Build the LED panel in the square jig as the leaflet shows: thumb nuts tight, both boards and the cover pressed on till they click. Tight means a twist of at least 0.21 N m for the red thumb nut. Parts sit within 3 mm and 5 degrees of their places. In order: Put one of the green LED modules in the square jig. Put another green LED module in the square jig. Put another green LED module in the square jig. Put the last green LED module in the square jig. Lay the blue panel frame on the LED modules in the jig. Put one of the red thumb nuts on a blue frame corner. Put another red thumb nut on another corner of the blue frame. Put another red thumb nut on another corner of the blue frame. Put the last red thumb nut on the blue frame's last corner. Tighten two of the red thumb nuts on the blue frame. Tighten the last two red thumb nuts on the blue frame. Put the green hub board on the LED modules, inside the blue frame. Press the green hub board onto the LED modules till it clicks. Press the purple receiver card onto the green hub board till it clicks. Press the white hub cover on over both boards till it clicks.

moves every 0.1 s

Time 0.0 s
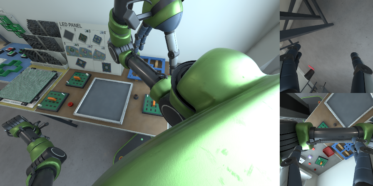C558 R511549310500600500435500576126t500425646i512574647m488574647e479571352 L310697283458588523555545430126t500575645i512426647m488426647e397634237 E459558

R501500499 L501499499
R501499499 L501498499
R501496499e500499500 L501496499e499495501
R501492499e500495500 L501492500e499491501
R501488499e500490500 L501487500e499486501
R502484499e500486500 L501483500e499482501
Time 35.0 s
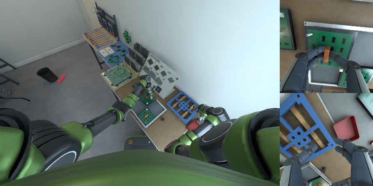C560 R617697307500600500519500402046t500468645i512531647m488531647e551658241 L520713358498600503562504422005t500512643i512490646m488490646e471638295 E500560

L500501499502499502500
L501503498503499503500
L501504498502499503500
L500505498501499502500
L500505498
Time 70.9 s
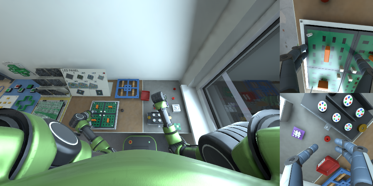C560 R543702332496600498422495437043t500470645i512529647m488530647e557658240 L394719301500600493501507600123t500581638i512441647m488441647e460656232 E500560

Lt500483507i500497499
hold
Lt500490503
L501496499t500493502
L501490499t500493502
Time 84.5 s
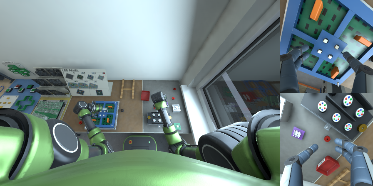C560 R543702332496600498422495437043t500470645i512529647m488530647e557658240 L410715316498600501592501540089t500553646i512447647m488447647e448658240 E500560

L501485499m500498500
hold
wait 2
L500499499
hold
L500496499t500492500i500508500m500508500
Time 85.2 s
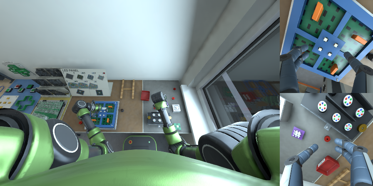C560 R543702332496600498422495437043t500470645i512529647m488530647e557658240 L410711316498600500592501540093t500556646i512445647m488445647e448658240 E500560

L500490499t500489500i500511500m500512500
L497483497500497500500t500489500i500511500m500512500
L490478495500492500500t500489500i500512500m500512500
L479479491500485500500t500488500i500512500m500512500
L466486486501476499500t500488500i500512500m500511500
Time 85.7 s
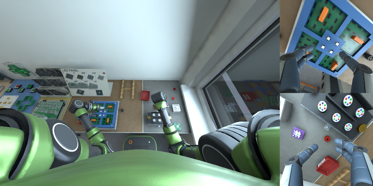C560 R542702332496600498422495437043t500470645i512529647m488530647e557658240 L407705315498600500589501546062t500541646i512461647m488461647e448658241 E500560

L454493481501468499500t500495499i500504499m500504499
L444497477500461499500t500482495i500514497m500514497
L438499475500458500500t500495499i500503499m500503499
L436499474500456500500t500484496i500512498m500512498
L438500475500457500500t500506503i500497502m500496502
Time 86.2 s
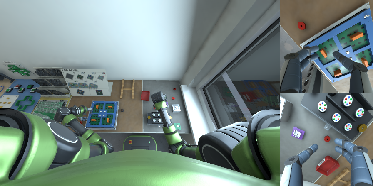C560 R543702332496600498422495437043t500470645i512529647m488530647e557658240 L386704306500600501554499584036t500526643i512473645m488473645e447658243 E500560

L442500476500460500500t500507502
L449503479500465500500
L457508482500470501500i500497500
L467518486499477501500t500501500m500499500
L478527490499485501500
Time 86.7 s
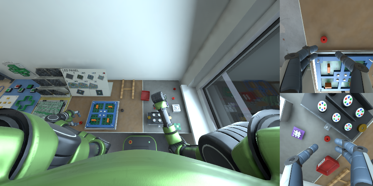C560 R543702332496600498422495437043t500470645i512529647m488530647e557658240 L367705299501600501511499599045t500532645i512470647m488469647e442658246 E500560

L489530494500491501500
L496527497500496501500
L499518498
L501510499
hold
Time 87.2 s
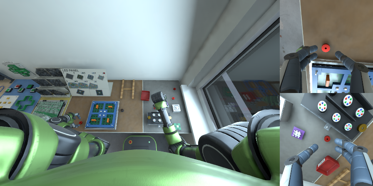C560 R543702332496600498422495437043t500470645i512529647m488530647e557658240 L362716297500600500500500600046t500532645i512469646m488469647e441658246 E500560

L501501499
hold
hold
L500508499t500495500i500505500m500505500
L500517499
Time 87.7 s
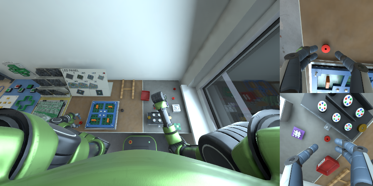C560 R543702332496600498422495437043t500470645i512529647m488530647e557658240 L362717297500600500500500600044t500531645i512470646m488469647e442658246 E500560

L500522499t500495500m500505500
L500520499t500495500i500505500m500505500
L500513499t500495500i500505500m500505500
Lt500495500m500505500
Lt500495500i500505500m500505500
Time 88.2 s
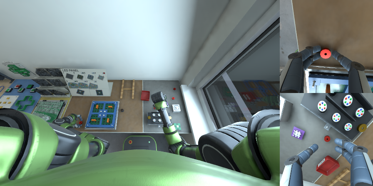C560 R543702332496600498422495437043t500470645i512529647m488530647e557658240 L362724297500600500500500600028t500523645i512478646m488478647e441658246 E500560

Lt500495500i500505500m500505500
Lt500495500m500505500
Lt500495500i500505500m500505500
Lt500498499i500501499m500502499
Lt500494497i500505498m500505498
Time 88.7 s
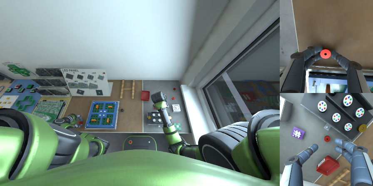C560 R543702332496600498422495437043t500470645i512529647m488530647e557658240 L362724297500600500500500600021t500519646i512481647m488481647e441658246 E500560

Lt500489495i500508497m500509496
Lt500487495i500510497m500510496
hold
Lt500489496
Lm500509497
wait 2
L501492499
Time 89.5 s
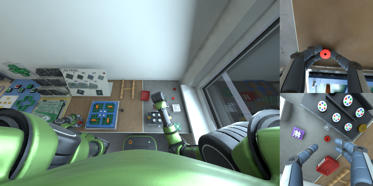C560 R543702332496600498422495437043t500470645i512529647m488530647e557658240 L362724297500600500500500600018t500518644i512482646m488482646e441658246 E500560

L501483499
L503468498
L508458497
L522458492
L538466487
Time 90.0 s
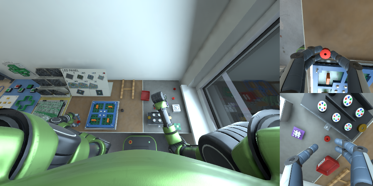C560 R543702332496600498422495437043t500470645i512529647m488530647e557658240 L364713297500600500500500600018t500518644i512482646m488482646e444658245 E500560

L547482484500501499500
L547497484
L538505488
L527507491
L515504494
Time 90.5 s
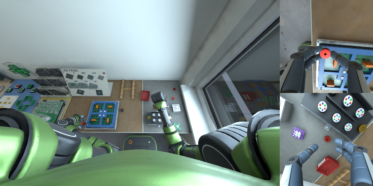C560 R542702332496600498422495437043t500470645i512529647m488530647e556658241 L380710292500600500501500600018t500518644i512482646m488482646e458657238 E500560

hold
hold
L501500499
hold
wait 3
L501502499
